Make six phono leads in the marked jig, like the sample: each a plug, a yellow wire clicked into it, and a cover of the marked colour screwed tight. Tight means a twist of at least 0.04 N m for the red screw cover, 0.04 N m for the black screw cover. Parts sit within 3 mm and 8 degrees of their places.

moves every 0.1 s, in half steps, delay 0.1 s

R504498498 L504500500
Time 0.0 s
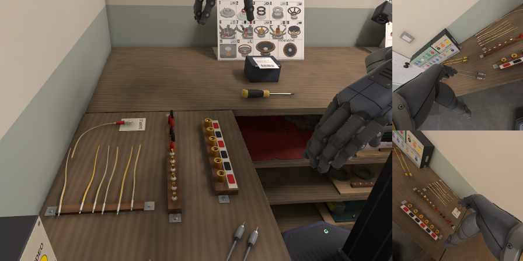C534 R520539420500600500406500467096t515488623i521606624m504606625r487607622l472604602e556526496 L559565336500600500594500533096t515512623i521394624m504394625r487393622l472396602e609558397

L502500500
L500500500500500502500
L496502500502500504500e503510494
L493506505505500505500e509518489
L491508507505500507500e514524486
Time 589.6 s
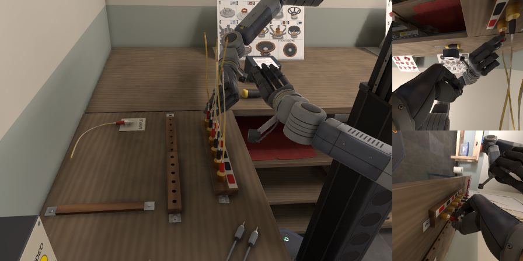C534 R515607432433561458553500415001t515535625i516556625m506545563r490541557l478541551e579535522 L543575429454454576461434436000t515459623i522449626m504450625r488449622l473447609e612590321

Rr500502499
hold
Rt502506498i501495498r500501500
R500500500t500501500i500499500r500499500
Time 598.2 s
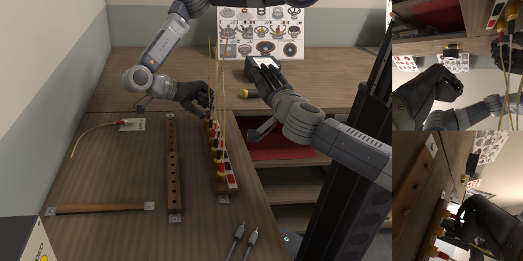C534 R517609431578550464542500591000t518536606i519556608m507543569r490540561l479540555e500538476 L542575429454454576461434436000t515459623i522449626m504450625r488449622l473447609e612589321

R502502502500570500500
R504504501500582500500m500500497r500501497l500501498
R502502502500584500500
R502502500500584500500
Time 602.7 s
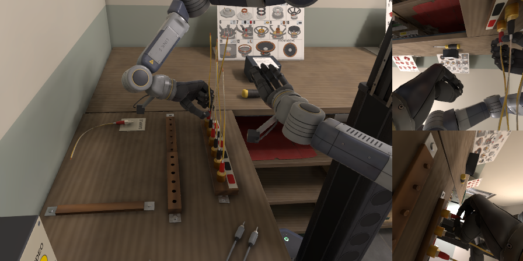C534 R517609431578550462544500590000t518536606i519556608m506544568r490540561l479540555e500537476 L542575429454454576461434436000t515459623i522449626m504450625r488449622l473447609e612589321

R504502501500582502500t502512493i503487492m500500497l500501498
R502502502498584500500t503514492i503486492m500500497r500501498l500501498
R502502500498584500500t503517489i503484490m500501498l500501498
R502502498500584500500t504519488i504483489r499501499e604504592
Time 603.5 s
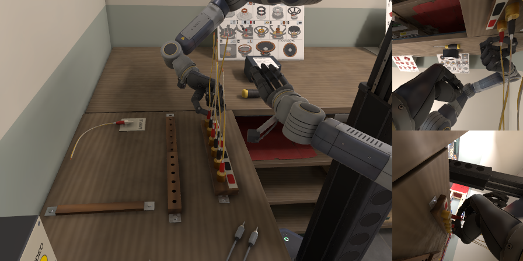C534 R515609429496551414600500496000t515536607i519555606m506545563r490542556l478542551e536540514 L542575430454454576461434436000t515459623i522449626m504450625r488449622l473447609e612589321

hold
hold
hold
hold
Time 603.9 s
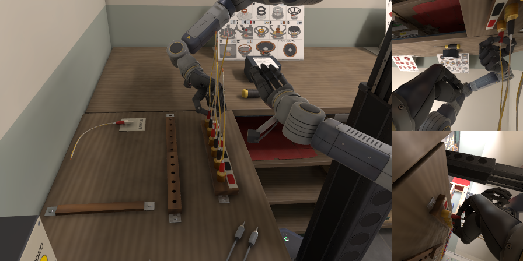C534 R515609428491550414599499490000t516536606i519555606m506545563r490543556l478542551e539540516 L542575429454454576461434436000t515459623i522449626m504450625r488449622l473447609e612589321

hold
hold
Rt504518489i503484491 L506498497t501498500i499502499m500499500r500499500l500499500
R499500504t503509494i501493496m500500503r500499504l500499501 L509498493t501505501i500493501m499492501r499492500l499493500
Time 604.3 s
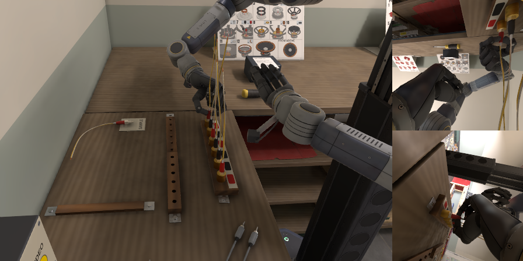C534 R515609428491550414599500490000t516536606i519555606m506545563r490543556l478542551e539540516 L542575429454454576461434436000t515459623i522449626m504450625r488449622l473447609e612589321

Rt502498499i499505500m500499504r500498508l501498505 L511498491t500513501i501485500m500488501r500486500l500489500
R499498506t502493501i499510501m500499509r500499506l501498508 L513496488t500516500i500483500m500483500r500484500l500488500
R502498518t502493502i499510502 L516494486t500512500r500490500l500488500
R505494528t500495500m500500505r500500502 L518494486m500493500r500494500
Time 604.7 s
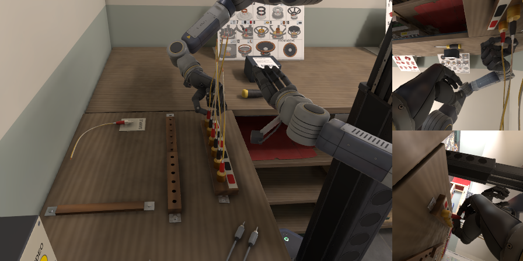C534 R514609429491550414599500489003t517533606i518560607m506543568r490541563l479540556e540540516 L544574428454454576461434436018t515470624i522436626m504438625r487436622l472437609e614588319

R509488539t500499499i500501500m500500503r500500502 L518496486r500498500l500495500
R510480547r500500502 L518494484
R508474551 L518496484
R508470549r500499501 L516496484
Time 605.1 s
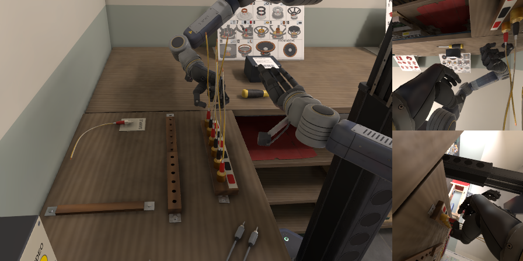C534 R515606438490550414599500489010t518529606i518565608m506543574r490541565l479539559e544536519 L548573425454454576461434436030t515476624i521431626m504431625r487430622l472428609e618584316

R508466547 L516494486
R507466543 L514496486
R506472535 L513498488
R503478528 L511498491
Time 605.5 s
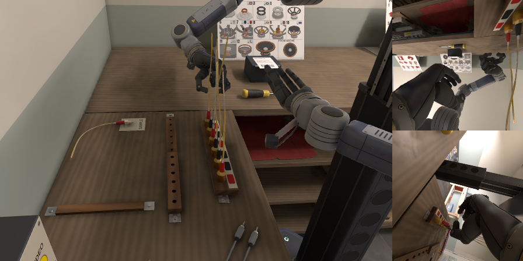C534 R516599449491550414599500489010t518529606i518565608m506543574r490540566l479539559e551530521 L551573422454454576461434436030t515476624i521431626m504431625r487430622l472428609e621581313

R502488516
hold
L502500498
hold
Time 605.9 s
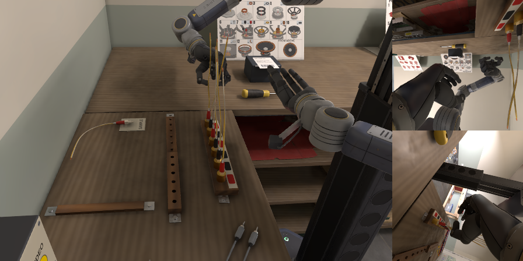C534 R517597453491550414599500489010t518529606i518565608m506543574r490540566l479539559e553527522 L552572421454454576461434436030t515476624i521431626m504431625r487430622l472428609e623579312

hold
hold
hold
R502498498 L504498500
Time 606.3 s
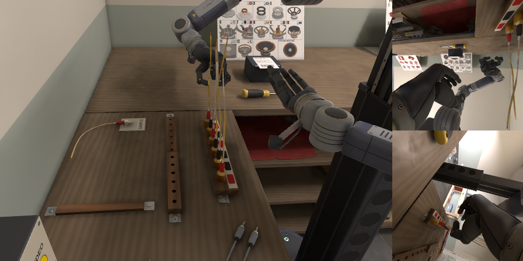C534 R517597453491550414599500489010t518529606i518565608m506543574r490540566l479539559e553528522 L552572421454454576461434436030t515476624i521431626m504431625r487430622l472428609e623579312

L508498499
L510498499
L510498499
L506500499
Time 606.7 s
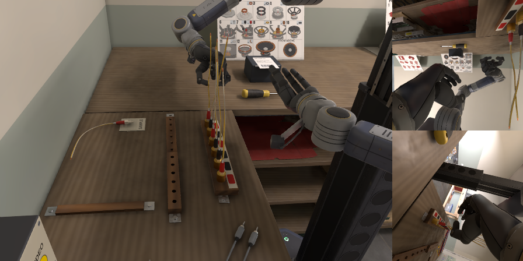C534 R517597453491550414599500489010t518529606i518565608m506543574r490540566l479539559e553527522 L553572421454454576461434436030t515476624i521431626m504431625r487430622l472428609e623579312

hold
hold
hold
hold
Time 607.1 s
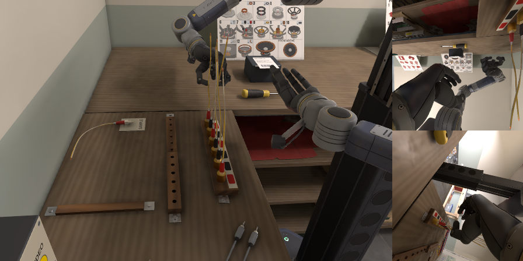C534 R517597453491550414599500489010t518529606i518565608m506543574r490540566l479539559e553527522 L554572421454454576461434436030t515476624i521431626m504431625r487430622l472428609e623578311

hold
hold
hold
hold
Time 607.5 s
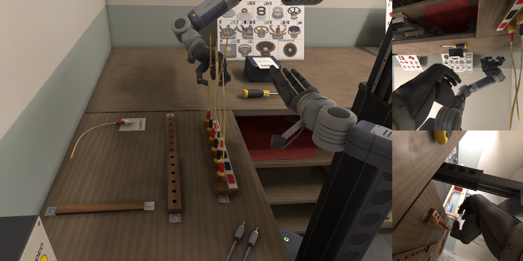C534 R517597453491550414599500489010t518529606i518565608m506543574r490540566l479539559e553527522 L553572421454454576461434436030t515476624i521431626m504431625r487430622l472428609e623578311

done
